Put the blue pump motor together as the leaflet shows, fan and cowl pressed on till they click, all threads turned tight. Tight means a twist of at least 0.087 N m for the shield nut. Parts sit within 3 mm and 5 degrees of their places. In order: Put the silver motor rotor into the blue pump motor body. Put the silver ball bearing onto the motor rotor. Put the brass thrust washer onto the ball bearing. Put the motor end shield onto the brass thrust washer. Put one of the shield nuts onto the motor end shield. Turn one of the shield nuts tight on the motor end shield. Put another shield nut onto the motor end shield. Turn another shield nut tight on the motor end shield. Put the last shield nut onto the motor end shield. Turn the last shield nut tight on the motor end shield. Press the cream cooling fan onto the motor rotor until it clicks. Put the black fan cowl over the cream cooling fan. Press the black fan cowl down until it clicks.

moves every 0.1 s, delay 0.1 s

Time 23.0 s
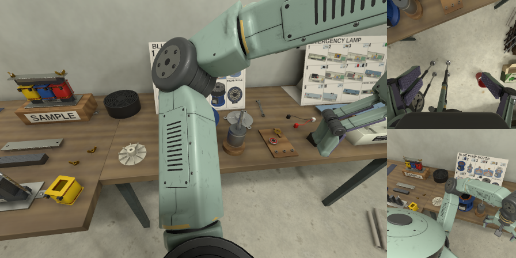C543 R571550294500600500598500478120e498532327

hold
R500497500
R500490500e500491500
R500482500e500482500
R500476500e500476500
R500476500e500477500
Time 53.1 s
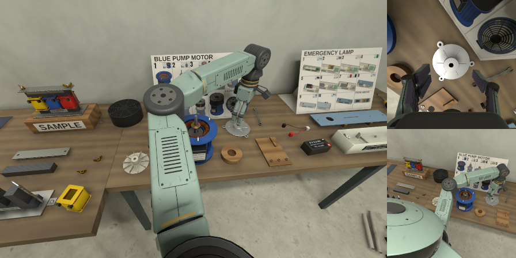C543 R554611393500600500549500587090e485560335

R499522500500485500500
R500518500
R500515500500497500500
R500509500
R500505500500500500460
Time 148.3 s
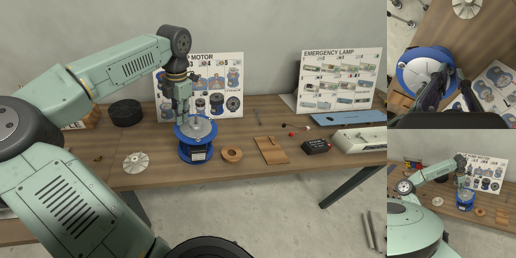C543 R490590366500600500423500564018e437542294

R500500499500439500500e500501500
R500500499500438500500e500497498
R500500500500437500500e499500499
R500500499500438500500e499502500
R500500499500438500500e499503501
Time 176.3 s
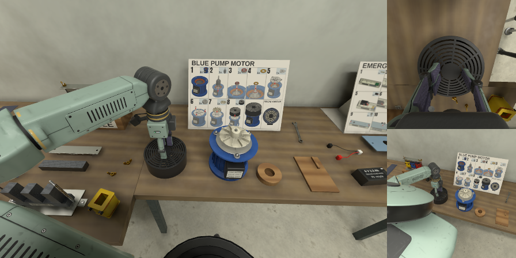C543 R478608344500600501499501400050e425546270

R510502466e492514484
R510502466e495505481
R510502466
R509502471
R506501477499500500535
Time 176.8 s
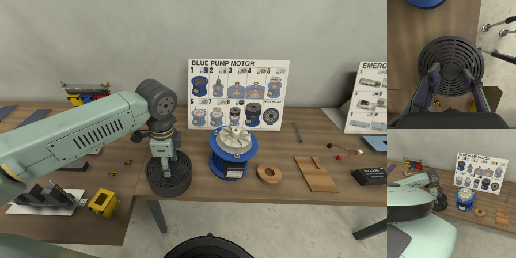C543 R483608327500600501499501400050e421550260

R503493488
R502484495
R500481499
R500485500
R500492500
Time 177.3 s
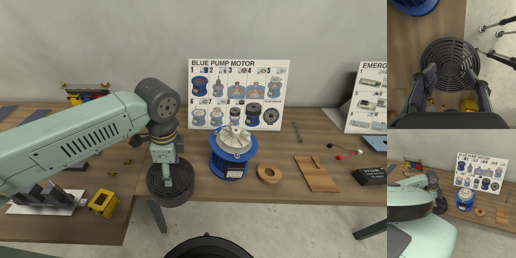C543 R485602321500600501499501400074e422547256

hold
hold
hold
B499498501
B495494505
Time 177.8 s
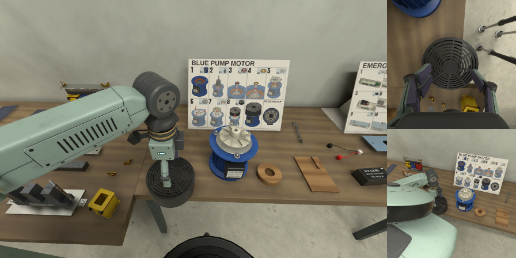C543 R485601321500600500499500400085e422547256

B490489510
B484483516
B480477521
B475470527
B472466530
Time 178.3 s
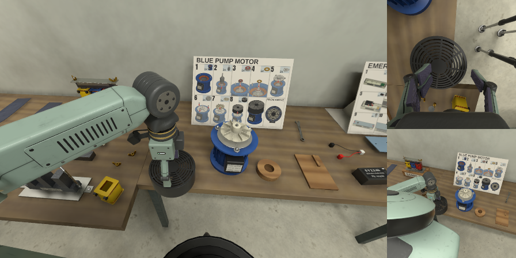C543 R485601321500600500499500400085e422547258

B468462534
B467460536
B464456539
B463455540
B463455540
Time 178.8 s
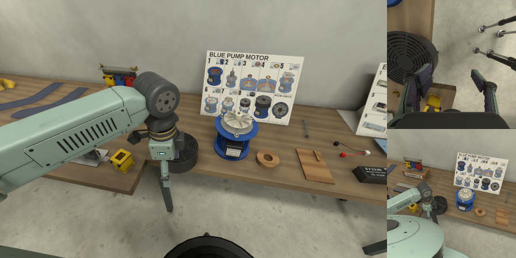C543 R485601321500600500499500400085e421547259

B463455540
B464457538
B467461535
B470463533
B473467529
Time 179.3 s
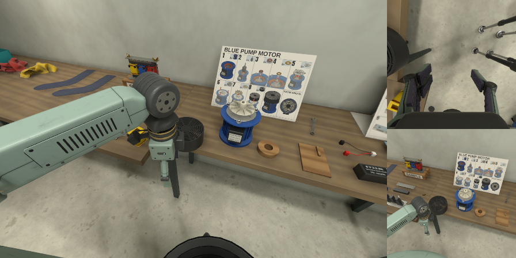C543 R485601321500600500499500400085e422547259

B477472525
B481478520
B486484515
B491490510
hold
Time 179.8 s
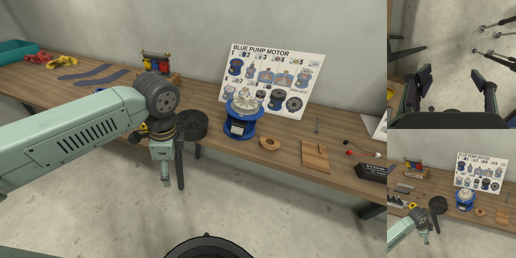C543 R485601321500600500499500400085e422547257

hold
hold
hold
hold
R501504512509503498500
R502508524518506496500
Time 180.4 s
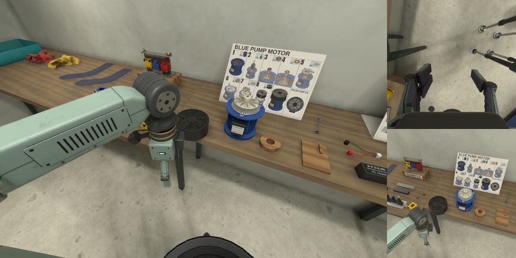C543 R485601321500600500499500400085e422547256

R503511533524508494500
R504512536527508494500
R504512538529509493500
R504511537529509493500
R503511537529509493500
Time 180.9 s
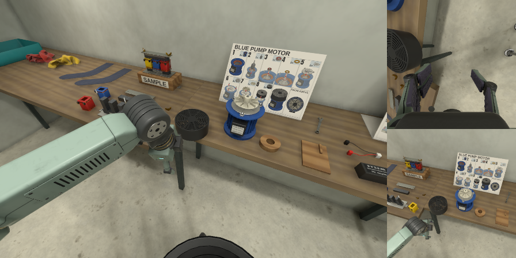C543 R486606337511591539488540409085e417564248

R503510535529509494500
R504508529529509494500
R504506525528508494500
R503507527524507494500
R503509529519506496500
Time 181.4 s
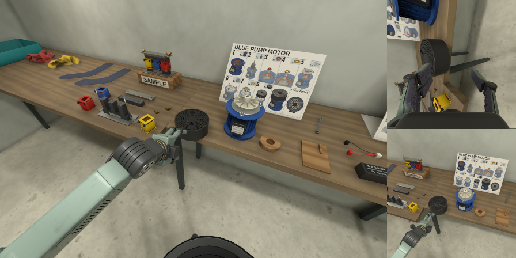C543 R488611354530560575483580443085e419597236

R503509527515505497500
R502507520512503497500
R501503510507501498500
hold
hold
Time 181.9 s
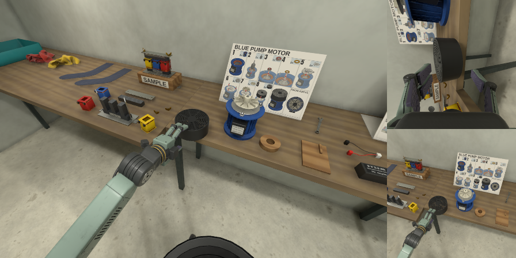C543 R489615365538538584484593466085e425615236

hold
hold
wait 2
R502503508
R505507516
R507509519500501500500e500506521
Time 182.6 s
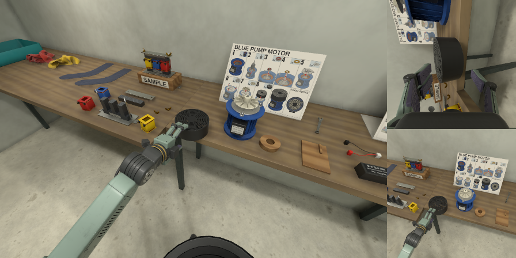C543 R490615367538538584485593466085e425615237

R507508517e501505519
R506506514e502506516
R505505510e502506512
R503503506e501504507
Re501501503
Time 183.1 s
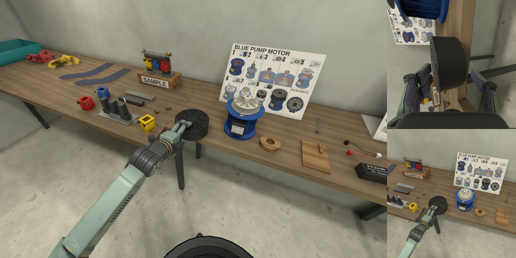C543 R493619375539538584484593466085e426618246

hold
R500500500500500500473
hold
hold
hold
